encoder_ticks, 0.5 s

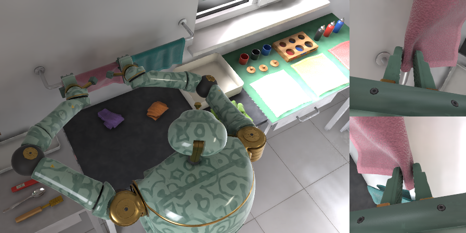R joints 88 9 -70 86 56 -104 10, 652 -5 370, 86 0 -50, 50 -1 86, 18. L joints 125 43 -119 104 63 -60 8, 650 222 375, 86 -2 -50, -50 1 -86, 19. Torso joints 348. Base. Camera -288 329 1451, 46 -32 -83, -49 -87 6
3049,2151,1248,3031,2687,865,2163,18,3472,2541,694,3234,2767,1367,2137,19,348,0,0,2048

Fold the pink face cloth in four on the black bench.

3049,2151,1249,3028,2687,869,2160,10,3468,2540,694,3231,2762,1370,2139,10,348,0,0,2048
